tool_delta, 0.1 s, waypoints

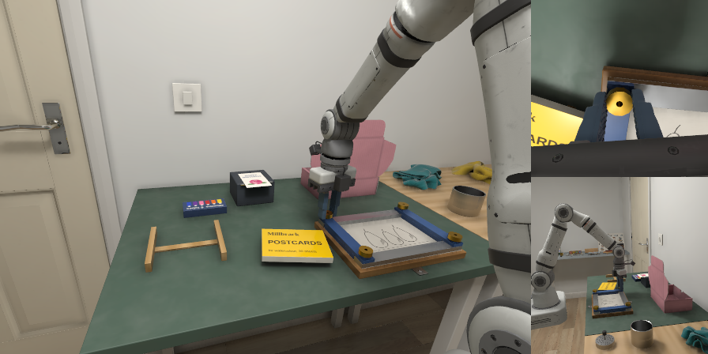R 173 322 613, 0 100 0, 88 0 47, 25. Camera 376, 1 35 94, 100 -4 0

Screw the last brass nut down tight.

R500501498499500494491
